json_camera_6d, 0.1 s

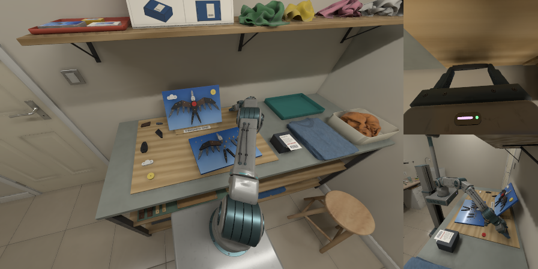R 273 -211 1107, -22 -1 97, -95 23 -22, 80. Base. Head -14 47. Camera 1544, 0 -68 -73
{"arm": {"position": [0.273, -0.211, 1.107], "rotation": [0.226, 0.972, 0.060, -0.948, 0.234, -0.216], "gripper": 0.080}, "base": [0.000, 0.000, 0.000], "head": [-0.253, 0.821]}

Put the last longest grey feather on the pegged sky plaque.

{"arm": {"position": [0.253, -0.181, 1.062], "rotation": [0.441, 0.886, 0.145, -0.776, 0.457, -0.434], "gripper": 0.067}, "base": [0.000, 0.000, -0.001], "head": [-0.252, 0.822]}
